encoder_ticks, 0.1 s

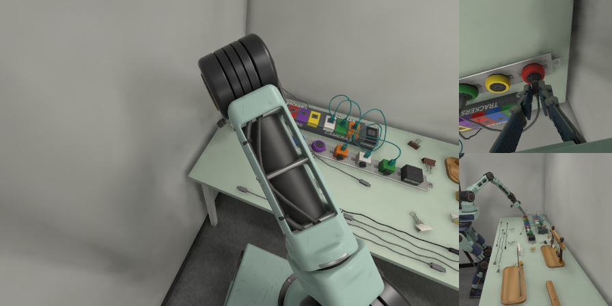R joints -54 56 -20 85 -30 17 75, 618 367 80, 57 0 -82, 2 100 1, 15. Torso joints 359. Base. Camera -13 163 725, 53 22 -82, 38 -92 0
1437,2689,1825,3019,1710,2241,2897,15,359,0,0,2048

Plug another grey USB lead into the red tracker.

1431,2698,1819,3019,1711,2234,2903,0,359,0,0,2048
